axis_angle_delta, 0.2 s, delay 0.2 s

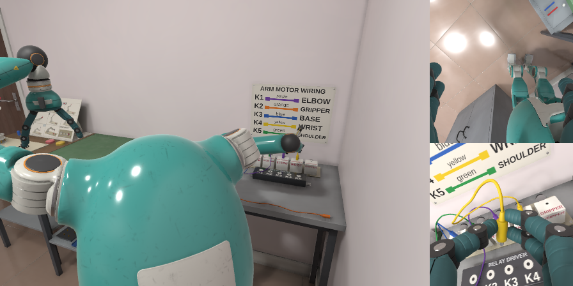R 307 -673 1016, 67 -65 -37, -75 -58 -32, 5, tips 0 -11 144, 12 10 146, -12 12 147. L 366 244 1180, 0 0 -100, 0 -100 0, 126, tips 0 75 145, 12 -74 147, -12 -74 147. Base. Camera -541 104 1453, 85 -39 -36, -42 -91 -1

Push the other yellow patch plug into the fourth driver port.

right position: -1.4 0.9 -3.5; rotation: -0.98 0.00 0.21 17.2; gripper: 0.0; thumb: 0.0 2.1 -1.1; index: 0.0 -1.8 -0.8; middle: 0.0 -2.0 -0.9
left position: 0.0 0.0 0.0
base: 0.0 0.0 0.0
